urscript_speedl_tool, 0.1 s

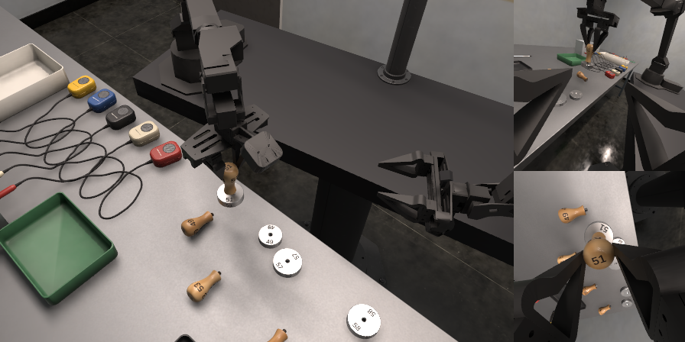R -53 576 487, 0 100 0, 76 0 65, 33. L 219 579 465, -98 -1 20, 20 0 98, 66. Camera 756, 0 76 65, 100 1 0

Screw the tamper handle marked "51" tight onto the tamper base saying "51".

speedl(in_tool([0.011, 0.032, -0.056, 0.01, 0.00, -1.98]), a=5) # right
rq_move(166) # right
speedl(in_tool([0.030, -0.006, 0.058, 0.01, 0.12, 0.03]), a=5) # left
rq_move(0) # left
